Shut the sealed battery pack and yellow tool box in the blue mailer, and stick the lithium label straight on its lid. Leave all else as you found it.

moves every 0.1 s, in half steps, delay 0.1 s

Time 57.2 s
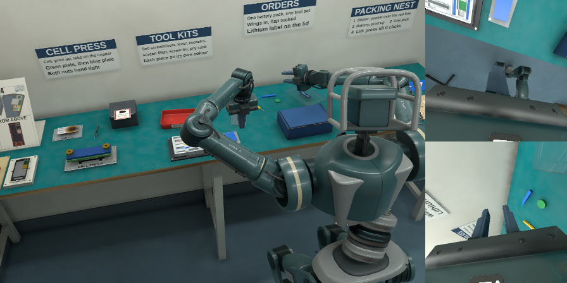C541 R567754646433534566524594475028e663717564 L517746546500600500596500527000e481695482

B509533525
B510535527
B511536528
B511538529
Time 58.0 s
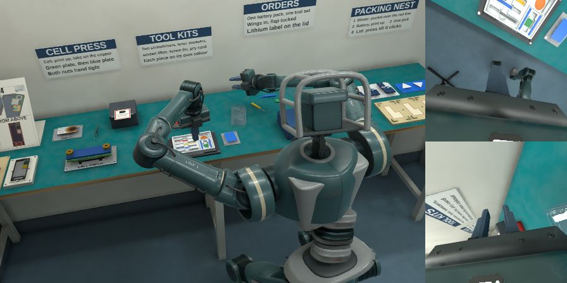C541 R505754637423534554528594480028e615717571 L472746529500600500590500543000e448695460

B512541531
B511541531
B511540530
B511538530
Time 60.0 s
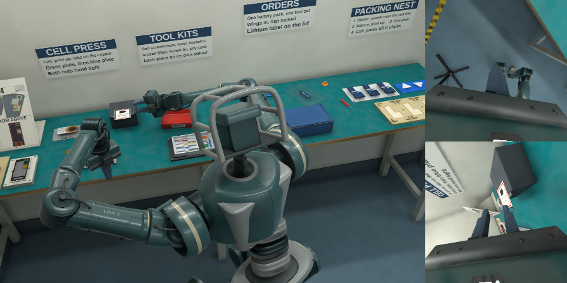C541 R404754596411534531532594488028e525717563 L403746484500600500575500566000e397695409

hold
hold
R490524495
R481548490
R475562488500498500500
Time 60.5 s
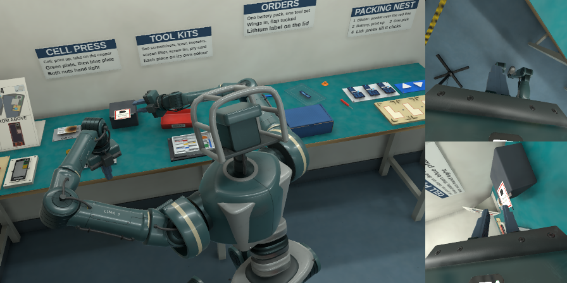C541 R404755596411534531532594488028e524718563 L403746484500600500575500566000e397695409

R475550492502498500496
R472532497
R468514503500500500494
R465504509
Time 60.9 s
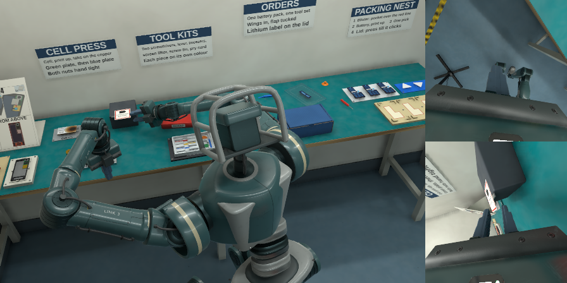C541 R398766594411534530532594489024e519728562 L403746484500600500575500566000e397695409

R467498511
R479496508
hold
hold
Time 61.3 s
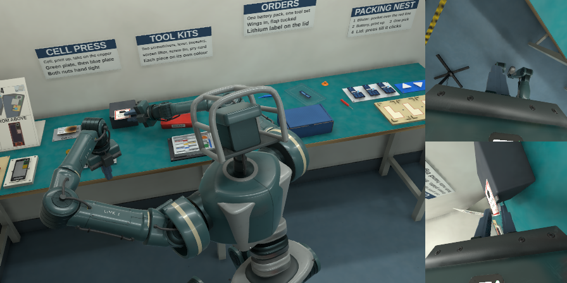C541 R392766596411534530532594489020e510726557 L403746484500600500575500566000e397695409

R502500500500500500480
hold
hold
R500502500
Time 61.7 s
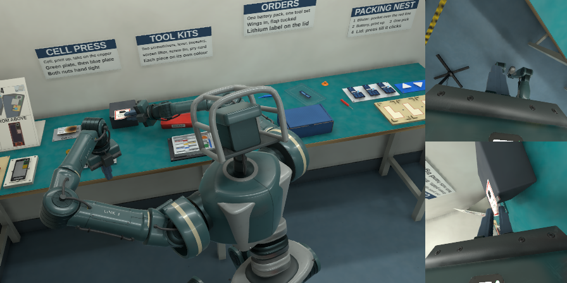C541 R392766596411534530532594489008e510725557 L403746484500600500575500566000e397695409

hold
hold
hold
hold
R500502496
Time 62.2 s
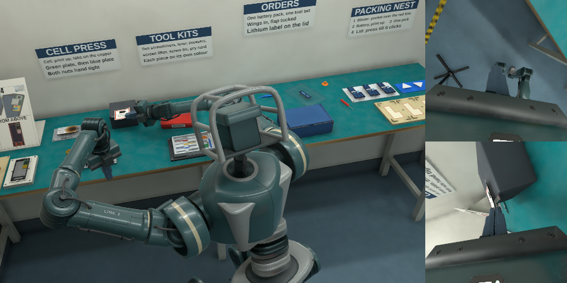C541 R392766596411534530532594489000e510726557 L403746484500600500575500566000e397695409

R501502492
R501502488
R503498492
hold
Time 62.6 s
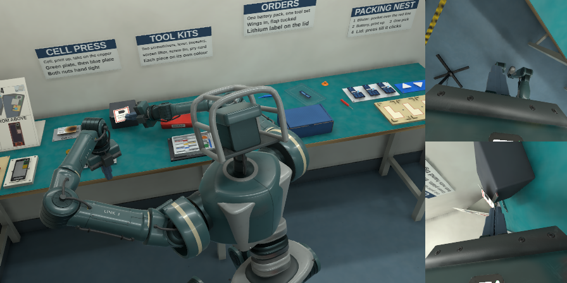C541 R392766594411534530532594489000e511727558 L403746484500600500575500566000e397695409

R500498498
hold
hold
R503480494 L506498525
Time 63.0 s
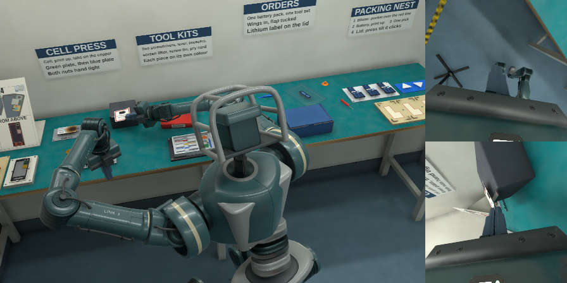C541 R393766594411534530532594489000e512727558 L403746484500600500575500566000e397695409

R507458487500498500500 L511496553
R523446466500488500500 L515494578
R539450443500478498500 L516492590
R553462425498474498500 L520492594
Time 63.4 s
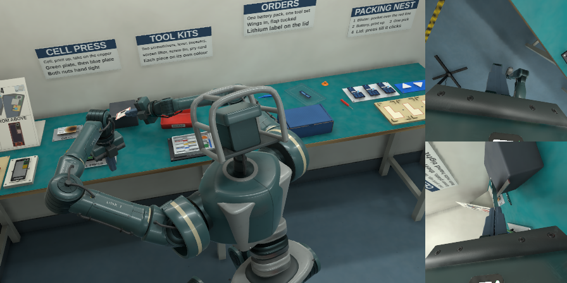C541 R396758589410534525533594491000e515721559 L405745496500600500575500566000e398693419

R560476411498472498500 L521492598
R563490405500472500500 L519492598500498502500
R563496405500474500500e571488516 L519492598e539494596
R563500405500474500500e565490512 L519492596
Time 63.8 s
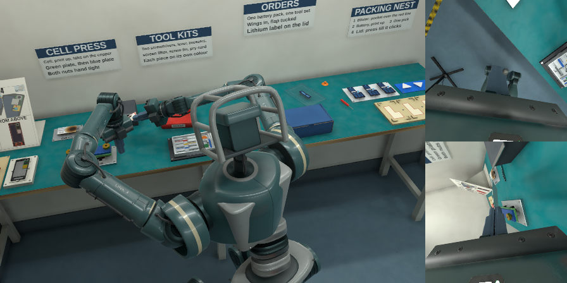C541 R409753571407535508535594497000e531713564 L410743516500600499574500567000e403691439

R563498403500474500500 L518492594
R563500407498474500500 L515494582
R562496409498474500500 L514496566
R556494419500476500500 L509496537
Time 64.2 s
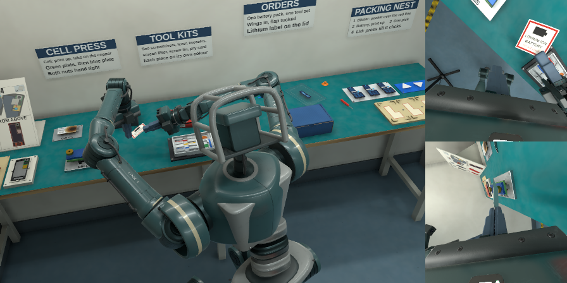C541 R422752552407535491535594503000e544712567 L413742535500600499574500567000e413693459

R544492434500480502500 L501498512
R526496460
hold
hold
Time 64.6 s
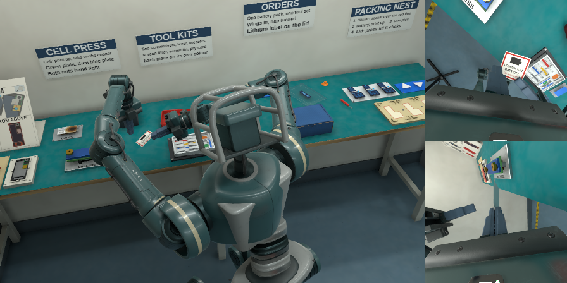C541 R430751541408534481533594507000e552711567 L414741538500600500574500567000e416694463

L500500500
R498500500500498500500
B499498499
R500500500 B499496497
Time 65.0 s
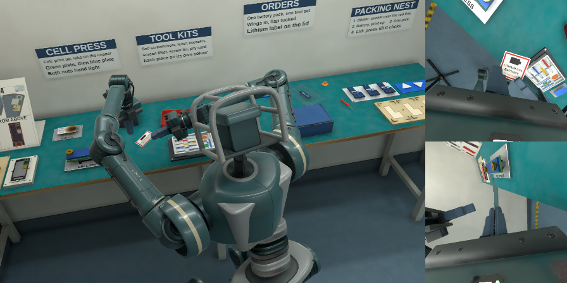C541 R430751541408534480533594507000e552711567 L414741538500600500574500567000e416694463

B498492495
B497489492
B495486490
B494483488
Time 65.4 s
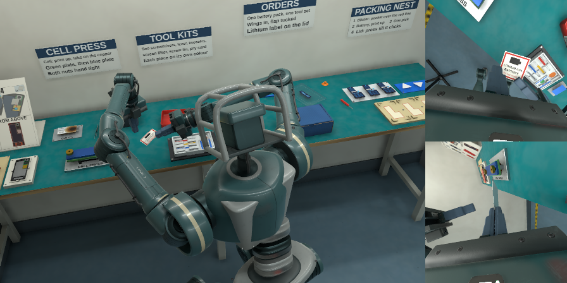C541 R435751544408534482533594507000e556710567 L419741541500600500575500566000e419694466

B493480487
B493477484
B492475482
B491472481
